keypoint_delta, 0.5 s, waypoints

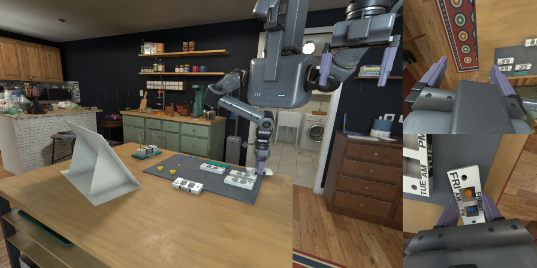R 333 403 932, 0 100 0, 4 0 100, 50. L 336 -38 432, 0 100 0, -73 0 69, 94. Base. Camera 432, 1 23 97, 100 -5 0

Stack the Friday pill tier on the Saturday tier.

R472467508501500509499500490 B500500500
